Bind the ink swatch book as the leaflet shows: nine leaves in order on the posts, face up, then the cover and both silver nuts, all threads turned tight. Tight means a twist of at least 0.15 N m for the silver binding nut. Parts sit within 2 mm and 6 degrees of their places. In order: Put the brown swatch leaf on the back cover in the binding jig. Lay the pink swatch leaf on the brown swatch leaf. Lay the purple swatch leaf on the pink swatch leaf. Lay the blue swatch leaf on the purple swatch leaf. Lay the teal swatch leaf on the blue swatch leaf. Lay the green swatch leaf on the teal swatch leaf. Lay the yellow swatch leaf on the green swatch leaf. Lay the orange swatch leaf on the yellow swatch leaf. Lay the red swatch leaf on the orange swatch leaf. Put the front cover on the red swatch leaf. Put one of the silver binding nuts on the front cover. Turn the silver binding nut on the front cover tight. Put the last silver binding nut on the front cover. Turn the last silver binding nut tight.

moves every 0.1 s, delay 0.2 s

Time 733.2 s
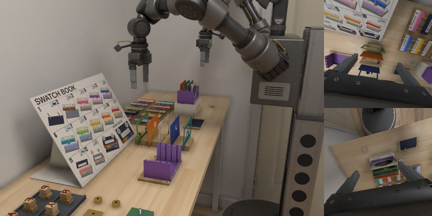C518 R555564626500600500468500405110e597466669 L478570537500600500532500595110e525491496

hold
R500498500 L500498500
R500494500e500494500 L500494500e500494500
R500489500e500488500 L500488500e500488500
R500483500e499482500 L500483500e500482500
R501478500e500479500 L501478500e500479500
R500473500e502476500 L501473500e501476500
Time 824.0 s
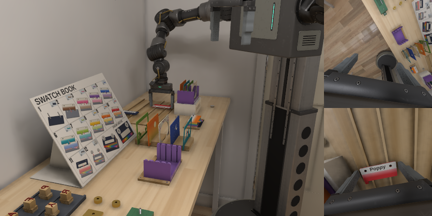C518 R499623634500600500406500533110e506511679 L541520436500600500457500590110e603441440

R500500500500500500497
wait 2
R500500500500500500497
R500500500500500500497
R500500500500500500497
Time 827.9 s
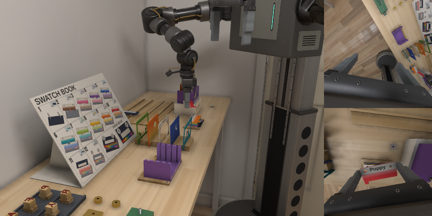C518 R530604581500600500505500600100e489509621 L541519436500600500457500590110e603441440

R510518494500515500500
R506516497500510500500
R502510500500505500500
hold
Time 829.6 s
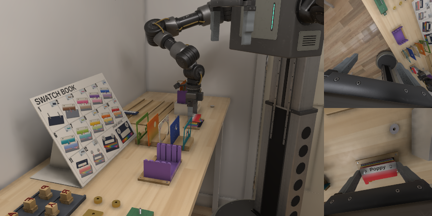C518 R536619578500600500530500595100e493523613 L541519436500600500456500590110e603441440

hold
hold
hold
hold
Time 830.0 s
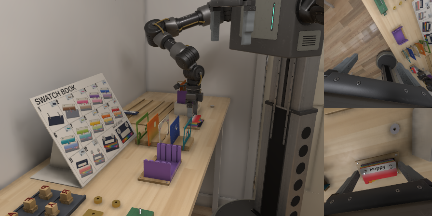C518 R536619578500600500530500595110e493524613 L541519436500600500457500590110e603441440

R494490502500499500500
R488481505500497500500
R481478507500491500500
R478482510500485500500
R475484511500481500500e494477524
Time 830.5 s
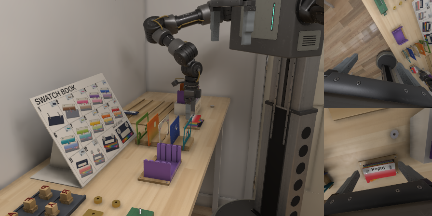C518 R533615578500600500528500596110e492520615 L541520436500600500457500590110e603441440

R474486511500480500500e495478525
R473488511500481500500e497480524
R471489512500481500500
R470491513500481500500
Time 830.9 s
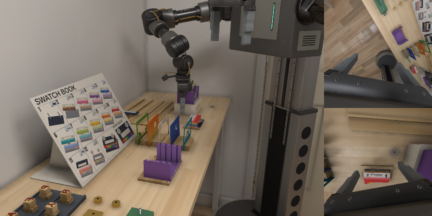C518 R522608583500600500501500600110e489511624 L541519436500600500457500590110e603441440

R469492513500481500500
R469494513500481500500
R467495513500480500500
R467496514500480500500
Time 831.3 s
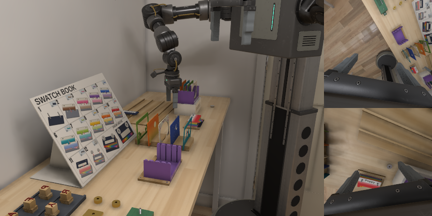C518 R510604588500600500475500597110e489505635 L541519436500600500456500590110e603442440

R466497514500481500500
R465499515500481500500
R464501515500481501500
R463502515500480501500
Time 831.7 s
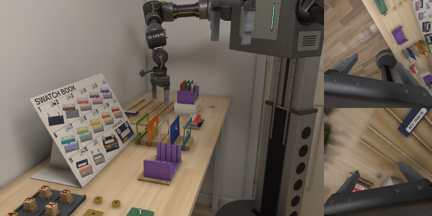C518 R496603593501600500449500586110e490501643 L541519436500600500457500590110e603441440

R463503515500481500500e502494507
R462505515500481500500e501496503 Le500499500
R462508516500481500500
R461511516500480500500e501508500
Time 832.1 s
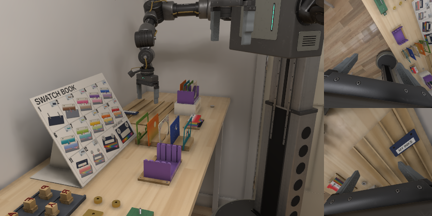C518 R481604599501600500428500569110e490499647 L541519436500600500457500590110e603442440

R462514516500481501500e500511497
R464518515500482501500e499513492
R467520514500483501500
R478520509500488500500
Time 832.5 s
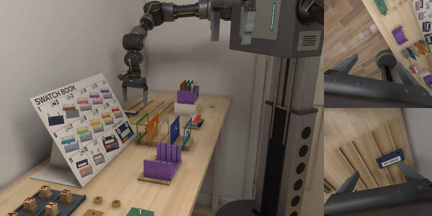C518 R464609605500600500412500547110e490502647 L541519436500600500457500590110e603441440

R487517505500493500500
R496510502500497501500
hold
hold
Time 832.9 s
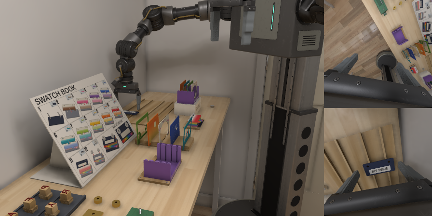C518 R456617608501600500406501534110e490507642 L541520436500600500457500590110e603441440

R501500500500500500500
R500500500
hold
R500504500
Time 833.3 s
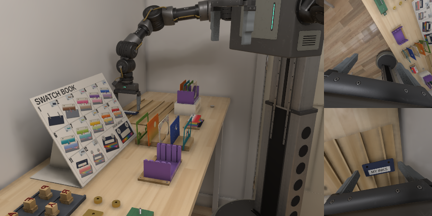C518 R456617608500600500406500533110e490507642 L541519436500600500457500590110e603441440

R500511500
R500515500
R500514500
R500510500
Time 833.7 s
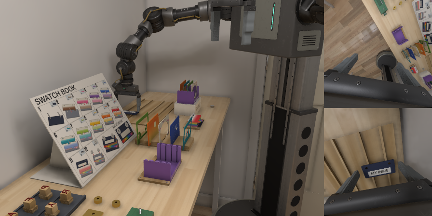C518 R456620608500600500406500533110e490509641 L541519436500600500457500590110e603441440

R500505500
R500502500
hold
hold
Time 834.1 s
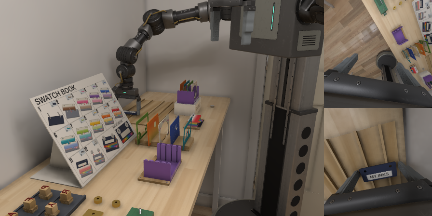C518 R456623608500600500406500533110e490512639 L541519436500600500457500590110e603441440

R500500500500500500497
hold
hold
R501500500500500500497
hold
